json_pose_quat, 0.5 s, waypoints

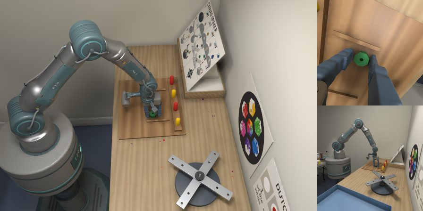R 501 205 24, 0 0 -100, -99 -16 0, 44. Base. Camera 547 -657 1260, 0 60 -80, 100 0 0
{"arm": {"position": [0.501, 0.205, 0.024], "rotation": [0.001, -0.760, 0.650, 0.002], "gripper": 0.044}, "base": [0.000, 0.000, 0.000]}

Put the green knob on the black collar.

{"arm": {"position": [0.505, 0.206, 0.023], "gripper": 0.002}}
